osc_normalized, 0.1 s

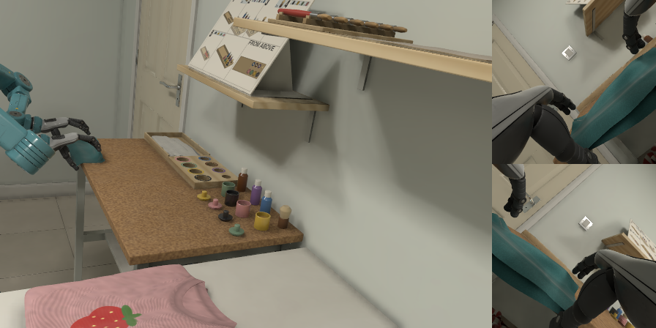R 490 -88 12, 70 0 -71, 71 0 70, 84, tips 15 -3 125, 21 95 125, 4 96 125. L 490 101 13, 71 0 -71, -71 0 -71, 83, tips 15 2 124, 21 -96 126, 4 -96 125. Base. Camera 199 -1621 563, 49 81 -32, 87 -47 15

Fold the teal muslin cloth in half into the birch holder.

[-0.010, 0.001, 0.019, 0.000, 0.000, 0.000, -0.74, 0.000, 0.000, 0.000, 0.000, 0.000, 0.000, 0.000, 0.000, 0.000, -0.009, 0.000, 0.015, 0.000, 0.000, 0.000, -0.73, 0.000, 0.000, 0.000, 0.000, 0.000, 0.000, 0.000, 0.000, 0.000, 0.000, 0.000, 0.000]
